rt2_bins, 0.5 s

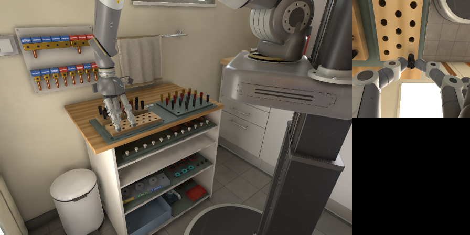R 607 57 93, -4 3 -100, -88 48 5, 12, tips 0 -19 176, 30 111 168, 0 16 178, -30 111 168. Base. Camera 63 660 485, 36 -82 -45, -91 -40 1

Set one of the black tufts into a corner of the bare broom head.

0 128 128 122 128 128 128 255 128 126 129 128 128 128 128 132 130 128 128 128 128 128 128
